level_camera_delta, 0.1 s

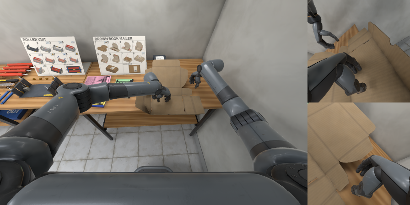R 306 572 583, 4 99 -14, -26 15 95, 40, tips 17 19 123, 26 75 125, 6 75 124, -15 76 121. L 63 610 463, -14 99 5, -96 -12 -24, 40, tips 17 -19 124, 26 -75 125, 6 -75 125, -15 -76 121. Base. Head 0 54. Camera 646, 0 81 59, 100 0 0

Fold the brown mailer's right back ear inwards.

R499500500501500500501t500500500i500500500m500500500r500500500 L500517499501500500501t501500500i500500500m500500500r500500500 B500500500
